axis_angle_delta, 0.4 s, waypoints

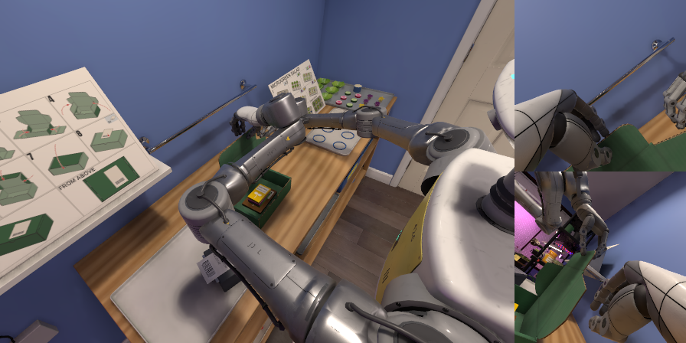R 712 -325 175, 20 76 -62, 17 59 79, 8, tips 17 38 134, 25 62 136, 6 63 136, -12 64 131. L 677 -179 284, 34 -2 -94, -94 5 -34, 15, tips 16 -35 134, 24 -66 136, 6 -67 135, -11 -67 132. Base. Camera 202 338 762, 46 -55 -69, -80 -60 -5

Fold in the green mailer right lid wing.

right position: -0.2 0.9 0.1; rotation: 0.13 -0.69 -0.72 0.7; gripper: 0.8; thumb: 0.0 0.0 0.0
left position: 0.0 0.1 -1.4; rotation: -0.69 -0.69 -0.21 0.1; gripper: 0.3; thumb: 0.1 -0.4 0.0; index: 0.0 0.9 0.0; middle: 0.0 0.7 0.0; ring: 0.0 0.8 0.0
base: 0.0 0.0 0.0
